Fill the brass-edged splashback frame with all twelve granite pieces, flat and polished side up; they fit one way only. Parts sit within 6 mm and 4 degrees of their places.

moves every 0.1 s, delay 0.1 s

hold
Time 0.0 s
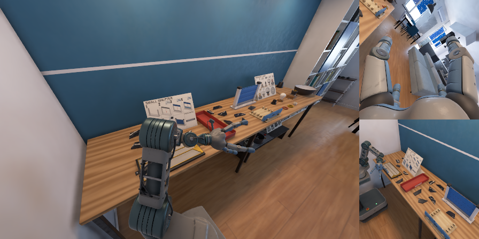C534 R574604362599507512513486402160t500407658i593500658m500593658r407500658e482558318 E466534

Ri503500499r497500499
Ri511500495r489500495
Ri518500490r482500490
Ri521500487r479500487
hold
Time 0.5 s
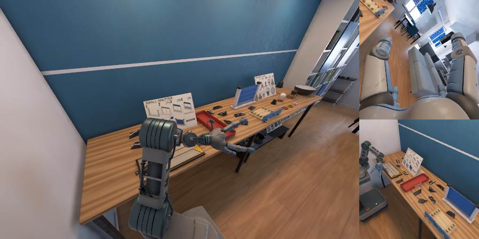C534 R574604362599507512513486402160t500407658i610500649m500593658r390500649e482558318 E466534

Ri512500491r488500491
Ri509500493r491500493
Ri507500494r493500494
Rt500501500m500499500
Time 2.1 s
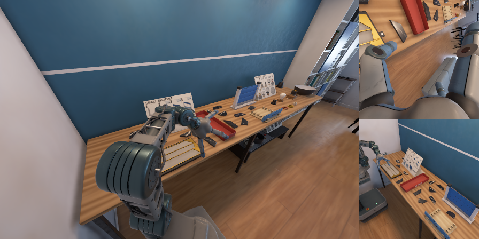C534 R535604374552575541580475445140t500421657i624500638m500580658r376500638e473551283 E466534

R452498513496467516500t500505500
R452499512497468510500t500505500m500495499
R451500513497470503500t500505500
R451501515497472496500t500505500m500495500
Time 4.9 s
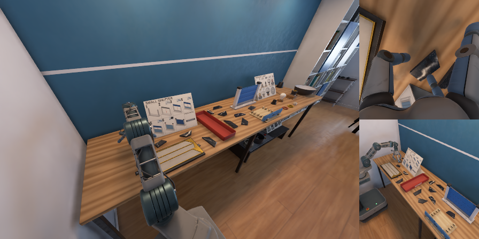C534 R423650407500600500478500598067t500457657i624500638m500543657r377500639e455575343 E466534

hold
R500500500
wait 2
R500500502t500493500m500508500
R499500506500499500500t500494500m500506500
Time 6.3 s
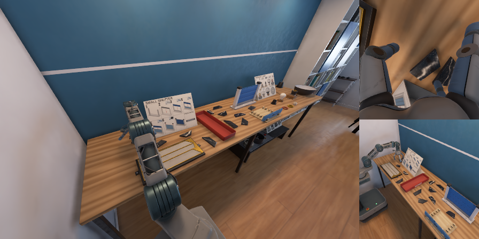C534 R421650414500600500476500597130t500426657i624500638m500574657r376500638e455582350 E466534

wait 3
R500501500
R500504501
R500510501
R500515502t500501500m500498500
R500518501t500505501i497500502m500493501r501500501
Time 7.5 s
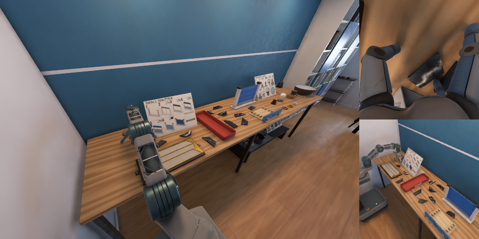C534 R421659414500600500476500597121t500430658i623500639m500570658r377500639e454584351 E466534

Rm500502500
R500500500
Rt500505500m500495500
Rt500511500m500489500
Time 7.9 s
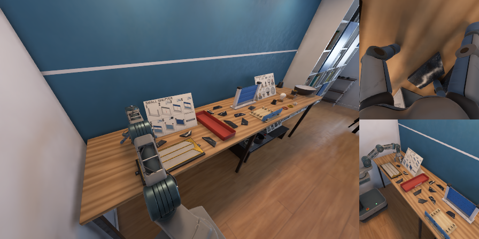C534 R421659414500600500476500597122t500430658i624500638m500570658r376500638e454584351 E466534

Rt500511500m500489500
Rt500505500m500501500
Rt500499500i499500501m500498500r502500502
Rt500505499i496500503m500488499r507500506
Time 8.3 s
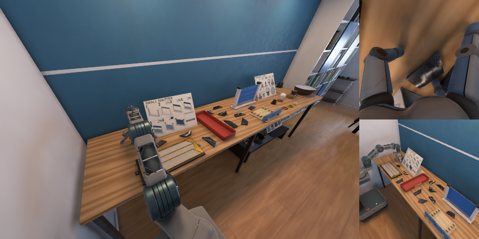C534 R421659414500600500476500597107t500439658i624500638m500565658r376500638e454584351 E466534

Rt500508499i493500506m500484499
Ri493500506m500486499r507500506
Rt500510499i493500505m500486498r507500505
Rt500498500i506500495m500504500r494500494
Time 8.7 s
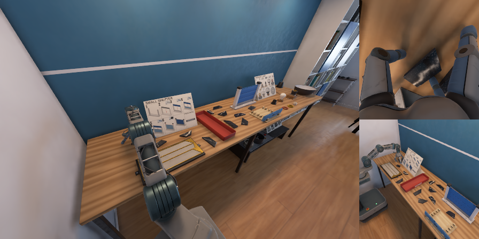C534 R421659414500600500476500597083t500448657i616500645m500550657r384500645e454584351 E466534

Rt500496501
Rm500509501r492500493
Rm500503500r497500498
hold
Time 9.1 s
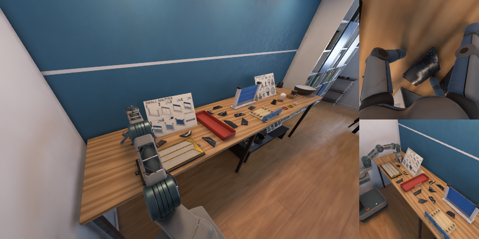C534 R421659414500600500476500597093t500444658i623500639m500557657r376500638e454584351 E466534

Rt500506500m500494500
Rt500512500m500488500
Rt500512500m500488500
Rt500506500m500489500r500500499
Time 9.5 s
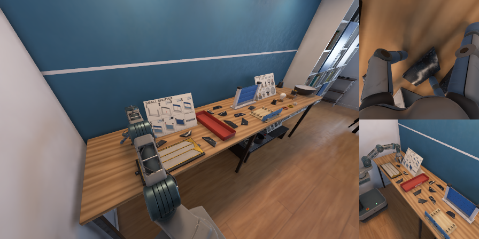C534 R421659414500600500476500597074t500455658i624500638m500548658r376500639e454584351 E466534

Rm500499500
Rt500503499i499500500m500496499r501500500
Rt500506498i497500503m500492498r504500503
Rt500510498i493500506m500486497r507500506
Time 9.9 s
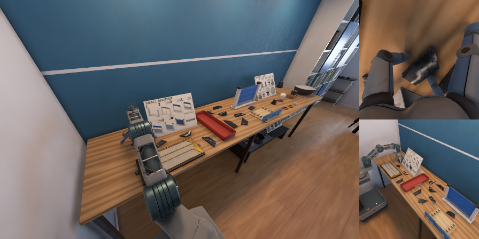C534 R421659414500600500476500597065t500459657i623500639m500543657r378500639e454584351 E466534

Rm500488497r507500505
Rt500506499i493500505m500490498r507500505
Rt500494502i506500495m500505502r494500495
R500500502t500492502m500506502r494500495
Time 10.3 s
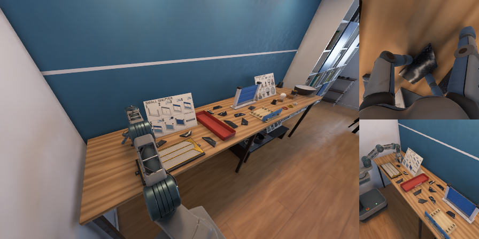C534 R421659414500600500476500597053t500464656i617500644m500537656r384500644e454584351 E466534

R499500503t500492502m500507502r494500495
Rt500498500m500502500r496500497
R500499501t500501500
hold
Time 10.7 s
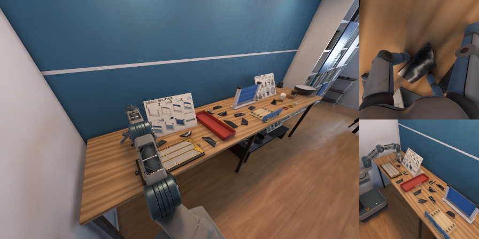C534 R421659415500600500476500597064t500458658i624500638m500541657r376500638e454585352 E466534

Rt500506500m500495500
hold
Rt500506499m500495500
R500500500t500500499m500495500
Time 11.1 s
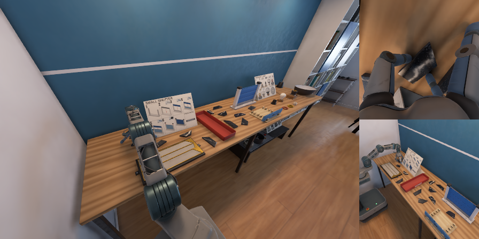C534 R421659415500600500476500597054t500463658i624500638m500537657r376500638e454585352 E466534

Rt500498500m500495500
Rt500502500m500499500
Rt500506499i499500501m500495498r502500501
Rt500509497i495500504m500490496r505500504
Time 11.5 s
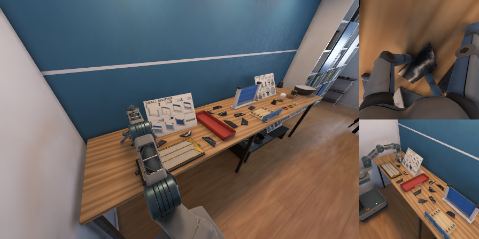C534 R421659415500600500476500597052t500464658i624500638m500535658r376500638e454585352 E466534

Rt500509497i493500506m500488495r507500506
Ri493500506m500487496r507500505
Ri493500505r507500505
Ri493500505r507500505
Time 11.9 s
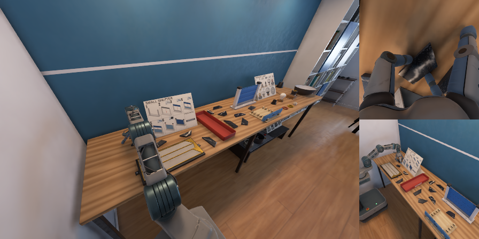C534 R421659415500600500476500597050t500465657i616500645m500534657r385500645e454585352 E466534

Ri493500505r507500505
R500499500i493500505r507500505
R500497500i493500505r507500504
R500492500r507500504
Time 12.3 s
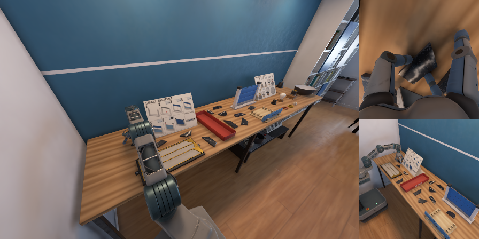C534 R421659415500600500476500597050t500465657i607500651m500534657r393500651e454585352 E466534

R500484500i498500501r508500504
R501475498501502501500i502500499
R503465495503506502500r506500503
R506459489506513503500i500500499e505471471
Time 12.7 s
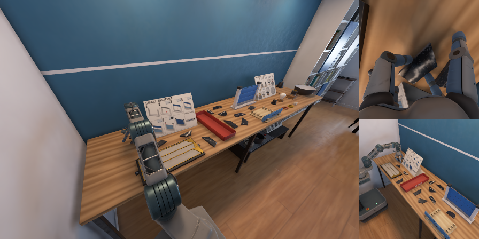C534 R422649414499600502480498598050t500465657i607500652m500534657r401500654e456580349 E466534

R509458482510521506500i501500499e507462454
R513463476513527509500i499500500
R516469472516532513500i495500502
R517479470517534516500
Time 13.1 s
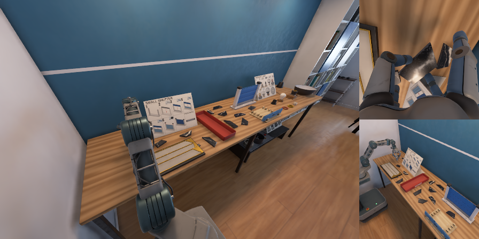C534 R426634406490597523519479596050t500465657i605500652m500534657r403500656e460562325 E466534

R517488469515534519500i494500503
R517495470512534520500i495500503
R517499470508533521500
R516500470503532521500
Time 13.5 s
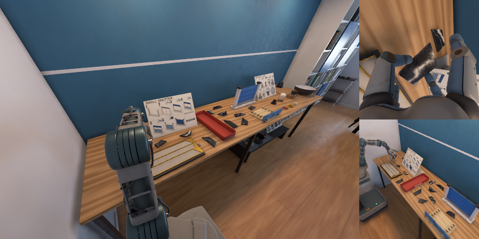C534 R433631394481586548569477569050t500465657i599500656m500534657r403500656e467553297 E466534

R517500471498531520500
R517500472495531519500
R516500471493531519500
R515499472490531518500
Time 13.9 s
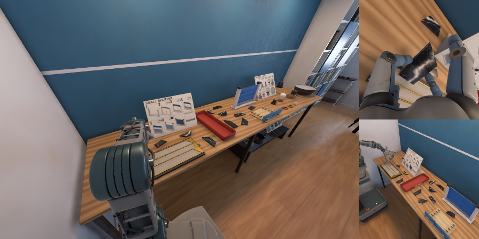C534 R440631381479582553595504530050t500465657i598500656m500534657r403500656e471551282 E466534

R516499473486531516500
R516499473482531512500
R516500473478532509500
R515501474474534504500
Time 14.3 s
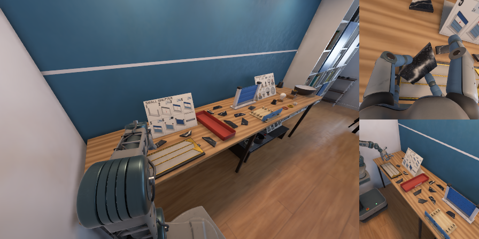C534 R447631369485590541595525481050t500465657i598500656m500534657r403500656e472550276 E466534

R515505475471536500500
R514511476471536497500
R514518476473535494500
R512524479478530492500
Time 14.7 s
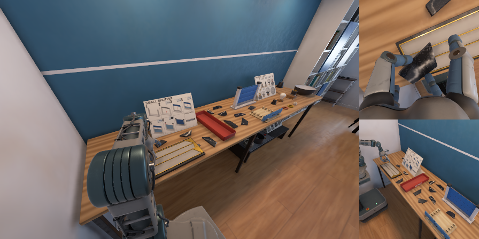C534 R453636357500600506570504429050t500465657i598500656m500534657r403500656e470551286 E466534

R510527483484524492500
R507525488490516494500
R504521494495509497500
R501514497498504499500
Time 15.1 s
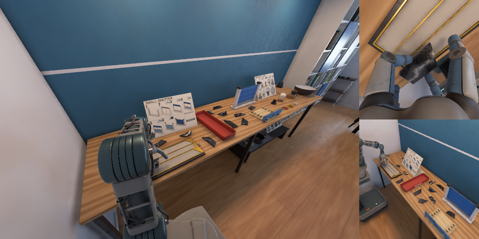C534 R456646352507599488549486414050t500465657i598500656m500534657r403500656e467553295 E466534

R500507499
R500502500
hold
hold
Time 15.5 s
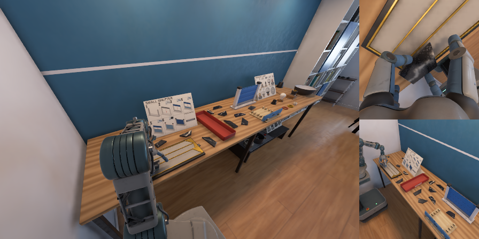C534 R456648351507599488548486414050t500465657i598500656m500534657r403500656e467553296 E466534

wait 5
R501500500499500500500t500507498m500489496
R502500500t500506499m500491497
R502500500t500505499
R502501499500500499500m500492497r499500500
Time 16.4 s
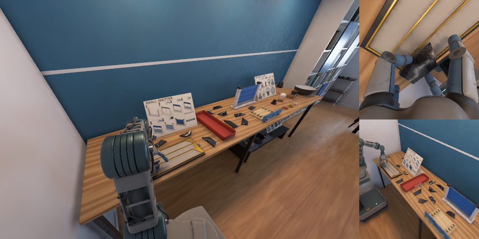C534 R457649351507599487548485414051t500464657i598500656m500534657r403500656e467553296 E466534

R501504499i501500499r498500499
R500508500i502500499m500493497r497500499
R500509500i503500498
R500508500t500505499i503500498r497500499
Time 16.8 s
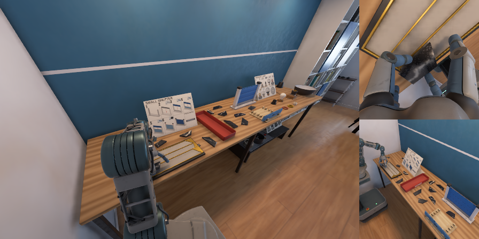C534 R457652351508599487548484414051t500465657i599500655m500534657r400500655e467554298 E466534

R500505500i503500498r498500499
R499503500r498500499
R498501501i502500499
R497500501m500493498r499500499
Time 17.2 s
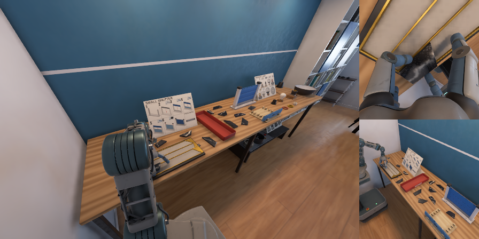C534 R457654351508599487548484414051t500465658i602500653m500535657r398500654e466554299 E466534

R498500501501500501500
R499500500503500502500
R500501499506500504500
R500502498508500505500
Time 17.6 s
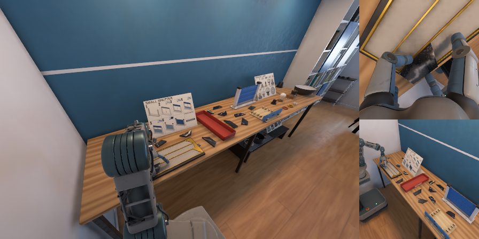C534 R457654351506599491548489413051t500466658i603500653m500536657r397500653e467553296 E466534

R500501498507500504500
R500501499505500503500t500502499i501500500m500494498r499500500
Rt500501500m500498500
Rt500499500i499500500m500501500r501500500
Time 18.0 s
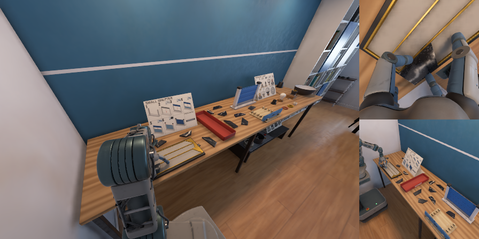C534 R457655351501600498548498413052t500466657i604500653m500537658r396500653e469552292 E466534

Rt500497500i499500500m500503500r501500500
Rt500495500m500504499
hold
Rt500496500i506500497m500501500r494500497
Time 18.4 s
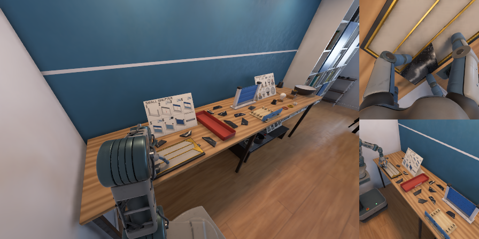C534 R457655351501600498548498413060t500461658i603500653m500541657r397500653e469552291 E466534

Rt500498500i512500493r488500493
Ri513500491r486500491
Ri513500490r486500490
Ri510500492r490500492
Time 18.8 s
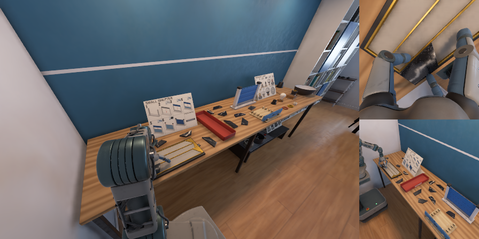C534 R457655351501600498548498413062t500459658i616500644m500541658r383500644e469552291 E466534

Rr493500494
Ri504500497
Ri503500498
R500498500r499500499
R500495500t500501500m500498500
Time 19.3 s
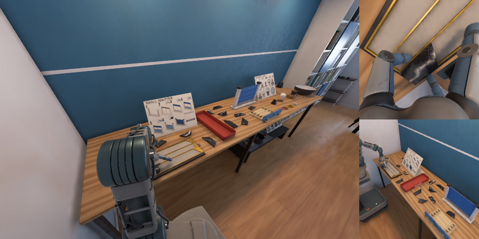C534 R457655351501600498548498413062t500459658i624500638m500541658r377500639e469552291 E466534

R500488500t500504499i498500502m500493498r501500501
R500480500500499500500t500504500i499500500m500496500r499500499
R500471502502495500500t500503499m500496499r500500499
R500465505503491500500t500502501i501500499m500500501r499500499
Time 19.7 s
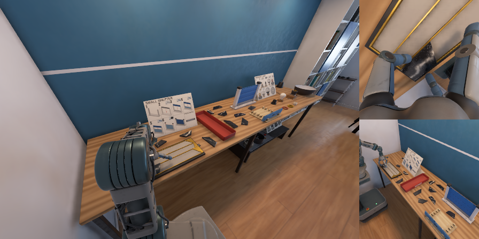C534 R457648351501600499550499413054t500463657i623500639m500536657r376500639e470551287 E466534

R500464510506483500500t500502499i500500501m500496499r501500501
R501468514509476500500t500499500i501500500m500501500r499500500
R501477517513470499500t500500501m500501500
R501485519517466497500t500500501
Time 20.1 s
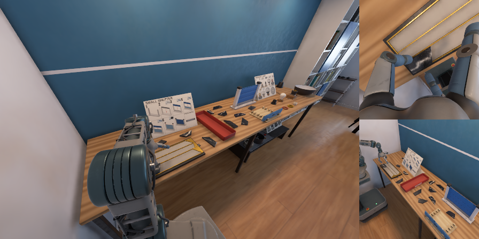C534 R457634356500599510572507431052t500464657i624500638m500535657r376500638e472550280 E466534

R501493520520464495500
R501498520521464493500
R501500520521466490500
R501501521520467488500
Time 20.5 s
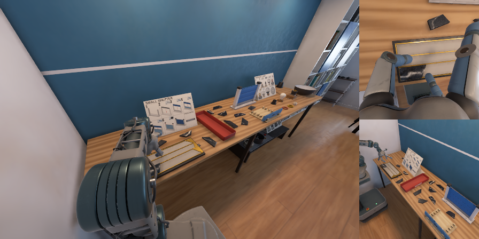C534 R457631365495593537597513480052t500464658i624500638m500536657r376500638e473550272 E466534

R501501520516467486500
R501501521513468483500
R500501522509469482500
R500500522506469481500
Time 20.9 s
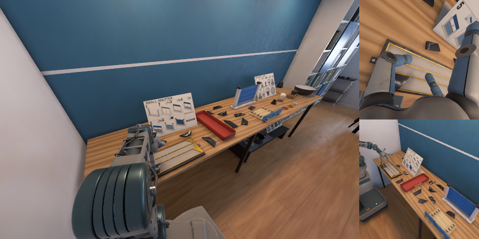C534 R457631375493584554595490529052t500464658i624500638m500536657r376500638e473550274 E466534

R501500522504469480500e495500519
R501500522503469480500
R500500521501469480500
R501500524499469480500
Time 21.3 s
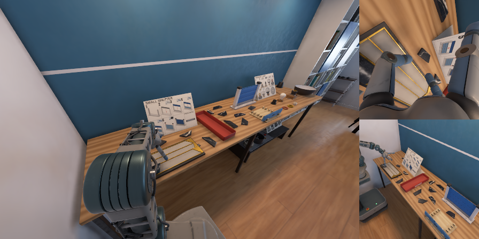C534 R458631384492583555566463566052t500464658i624500638m500536657r376500638e472551284 E466534

R501500523495469480500
R501499523492468481500
R501500524488467482500
R500501524485466484500
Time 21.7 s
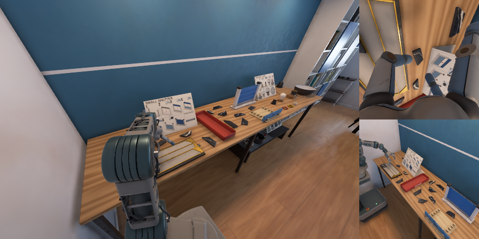C534 R458631394494590543516458589052t500464658i624500638m500536657r376500638e471552300 E466534

R500504524483465486500
R501509524482464488500
R501517523484465491500
R500523522486467493500
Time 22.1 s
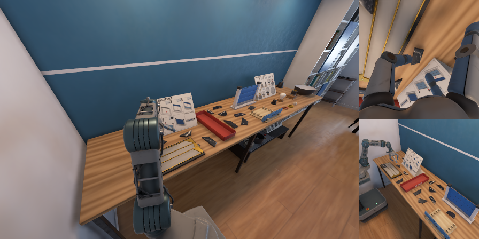C534 R458634403497599516461484591052t500464658i624500638m500536657r376500638e471559325 E466534

R500526518489473496500
R500528513493480498500
R500524507496488499500e498514518
R500518503498494500500e498510509
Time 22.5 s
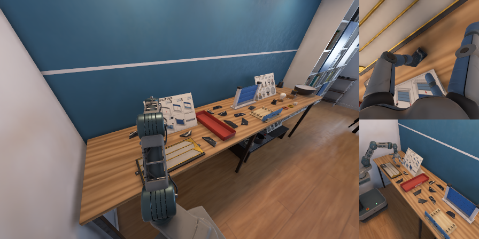C534 R458645409500600501431499572052t500464658i624500638m500536657r376500638e471566340 E466534

R500511502
R501505501
R500501500501500500500
hold
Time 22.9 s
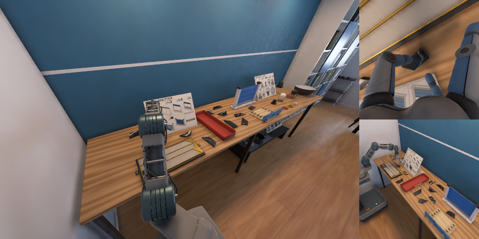C534 R458649410500600500428500570052t500464658i624500638m500536657r376500638e471568341 E466534

hold
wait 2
R501500500
R502501500
R505502501
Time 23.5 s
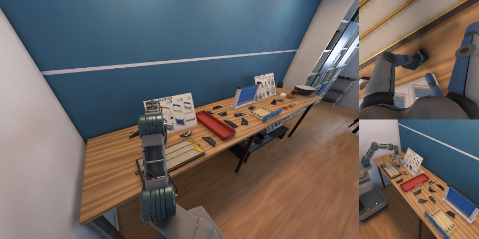C534 R459649410500600500428500570052t500464658i624500638m500536657r376500638e471568341 E466534

R507504501
R506510501
R503516500t500501500
R501519500t500504499i499500501m500496499r501500501
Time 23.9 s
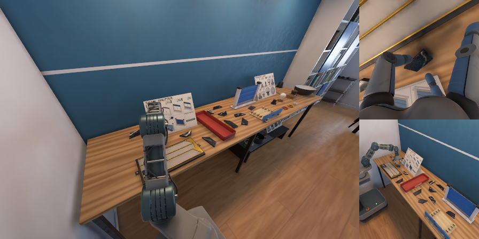C534 R461654411500600500428500570052t500465658i624500638m500536657r376500638e472568342 E466534

R500518500t500503500i500500499m500497501r501500500
R500512500t500503499i499500500m500497500
R500507500t500500501i501500499m500499501r499500499
Rt500499500
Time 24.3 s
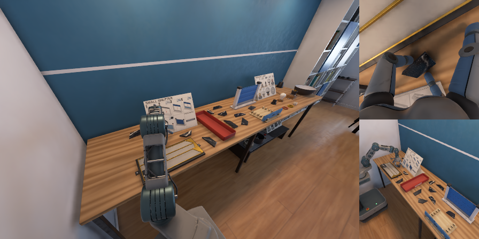C534 R461659411500600500428500570046t500468657i623500638m500533657r377500638e472570343 E466534

Rt500499500
Rt500506500m500495500
Rt500505500
Rt500505500m500495500
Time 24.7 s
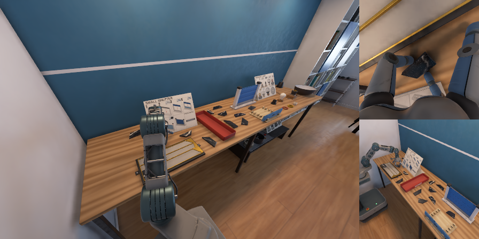C534 R461659411500600500428500570039t500471658i624500638m500529658r375500638e472570343 E466534

Rt500505500m500495500
Rt500501500m500499500
Rt500503498i498500502m500494497r502500502
Rt500506497i493500506m500489495r507500506
Rt500508496m500487494
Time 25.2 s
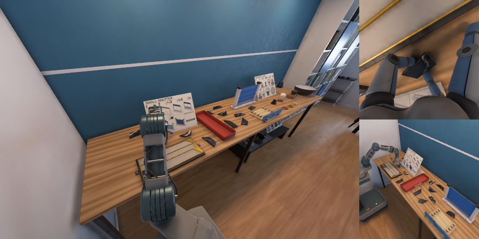C534 R461659411500600500428500570035t500473657i622500640m500527657r378500640e472570343 E466534

Ri493500506m500488495r507500506
Rt500508497i493500505r507500505
Ri493500505r507500505
Ri493500505r507500505
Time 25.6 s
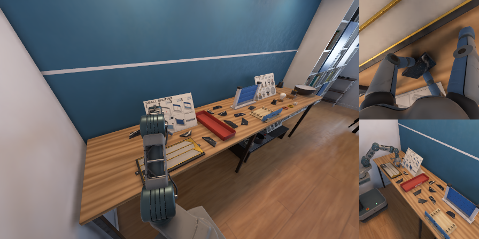C534 R461659411500600500428500570034t500474657i613500647m500527657r387500647e472570343 E466534

Ri493500505r507500505
Ri493500505r507500505
R500498500i494500504r507500504
R500495500i497500502r503500502
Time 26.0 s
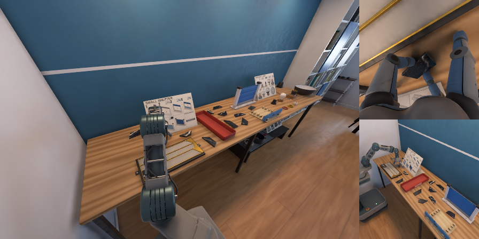C534 R461659411500600500428500570034t500474657i605500652m500527657r395500652e472570343 E466534

R500487499i500500499
R500478498502501500500i501500499m500488495r502500501
R498470491507501502500i499500500r500500499
R496466482513502503500i495500502r500500499
